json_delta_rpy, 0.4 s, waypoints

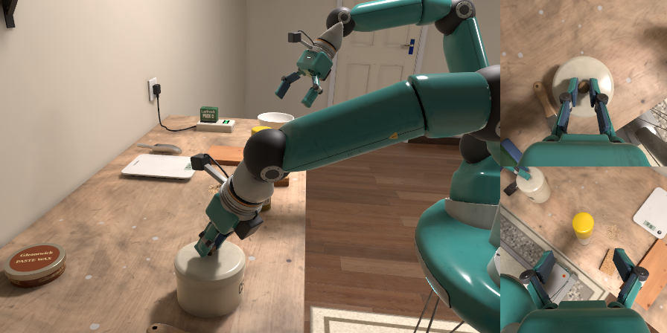R 554 -145 1155, 47 41 -78, 65 -76 0, 96. L 668 261 991, 44 -30 -84, -56 -83 0, 19. Camera 528 835 1377, 12 -92 -38, -99 -13 2

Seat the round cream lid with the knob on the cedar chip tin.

{"right": {"position": {"x": -0.1, "y": 0.0, "z": 0.0}}, "left": {"position": {"x": -0.1, "y": -0.4, "z": -5.1}, "grip": 0.00}}
